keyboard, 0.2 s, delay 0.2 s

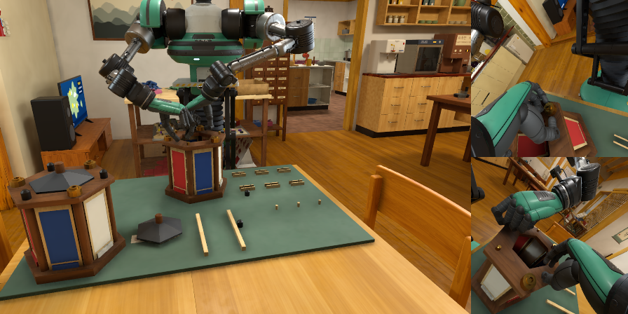R -163 256 898, 24 97 5, 94 -25 22, 15, tips 15 32 124, 24 62 125, 6 62 125, -10 40 66, -21 39 60. L -123 274 1032, 2 100 0, 88 -2 -48, 19, tips 17 -23 107, 17 -71 108, 7 -43 74, -10 -41 64, -21 -39 58. Base. Camera 468, 0 34 94, 100 0 0

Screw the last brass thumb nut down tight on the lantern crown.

R> z12 L> q11
